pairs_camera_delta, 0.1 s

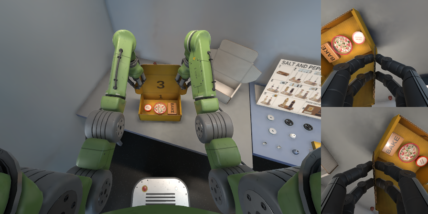R 125 -119 719, -4 46 89, -89 39 -24, 0, tips 18 -7 146, 18 7 146, -18 8 146, -18 -6 146. L -122 -121 719, 4 46 89, -88 -40 25, 0, tips 19 7 146, 18 -7 146, -18 -7 147, -18 7 146. Base. Head 0 57. Camera 724, 0 -54 -84

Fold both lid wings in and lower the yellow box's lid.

R: position x=-5 y=+2 z=-2 rotation rx=-0.1 ry=+4.9 rz=+7.6 grip=+1 thumb thumb_x=+0 thumb_y=+11 thumb_z=-5 index index_x=+0 index_y=-13 index_z=-6 middle middle_x=+0 middle_y=-16 middle_z=-8 ring ring_x=+0 ring_y=+15 ring_z=-8 | L: position x=+5 y=+2 z=+0 rotation rx=-0.1 ry=-4.9 rz=-7.6 grip=+1 thumb thumb_x=+0 thumb_y=-11 thumb_z=-6 index index_x=+0 index_y=+14 index_z=-8 middle middle_x=+0 middle_y=+17 middle_z=-9 ring ring_x=+0 ring_y=-15 ring_z=-8 | base forward=+0 left=+0 turn_left=+0.0
